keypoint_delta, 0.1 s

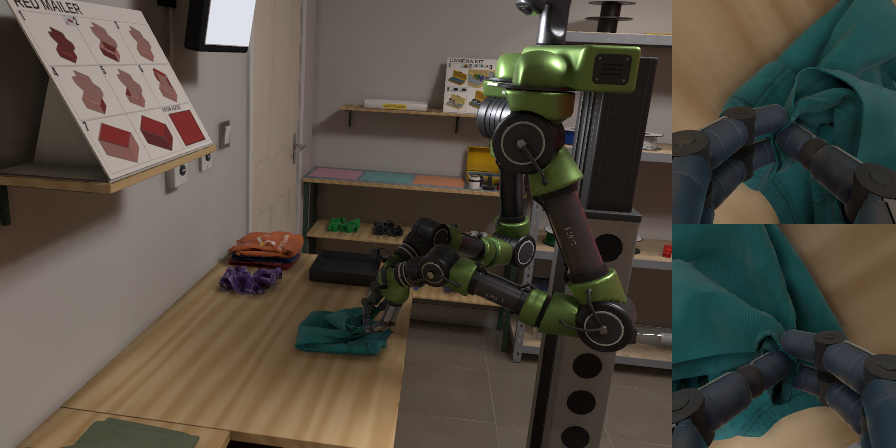R 118 608 1439, -43 90 7, 58 21 79, 0, tips 0 -4 141, 12 7 144, -12 8 144. L 103 607 1330, -43 90 8, -59 -34 73, 0, tips 0 4 145, 12 -7 146, -12 -7 146. Base. Camera 678, 1 27 96, 100 -4 0

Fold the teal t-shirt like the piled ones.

R503501505499498500499499500t500511494i500489495m500489495 L500501494499501500499501500t500479487i500517492m500518491 B500500500
